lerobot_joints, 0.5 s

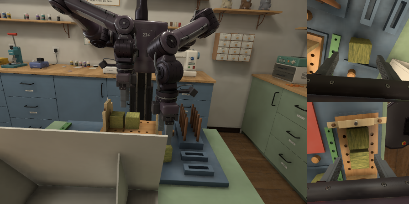R joints 119 15 -116 104 -66 22 88, 444 -27 161, 0 0 -100, -100 0 0, 68. L joints 106 12 -126 64 -67 28 64, 607 129 110, -1 0 -100, 98 21 -1, 80. Torso joints 724. Base. Camera 1146 89 409, -94 0 -33, -2 100 5
{"right_j1.pos": 119.0, "right_j2.pos": 14.8, "right_j3.pos": -115.8, "right_j4.pos": 103.8, "right_j5.pos": -65.9, "right_j6.pos": 22.4, "right_j7.pos": 87.6, "right_grip.pos": 62, "left_j1.pos": 106.0, "left_j2.pos": 12.3, "left_j3.pos": -125.5, "left_j4.pos": 63.6, "left_j5.pos": -67.5, "left_j6.pos": 28.1, "left_j7.pos": 64.2, "left_grip.pos": 73, "t1.pos": 724.2, "forward.pos": 0.0, "left.pos": 0.0, "turn_left.pos": 0.0}

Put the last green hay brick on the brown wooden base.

{"right_j1.pos": 127.8, "right_j2.pos": 31.9, "right_j3.pos": -121.0, "right_j4.pos": 111.0, "right_j5.pos": -69.9, "right_j6.pos": 25.7, "right_j7.pos": 75.1, "right_grip.pos": 62, "left_j1.pos": 104.7, "left_j2.pos": 11.4, "left_j3.pos": -125.9, "left_j4.pos": 62.0, "left_j5.pos": -66.5, "left_j6.pos": 27.9, "left_j7.pos": 64.2, "left_grip.pos": 73, "t1.pos": 723.7, "forward.pos": 0.0, "left.pos": 0.1, "turn_left.pos": 0.0}
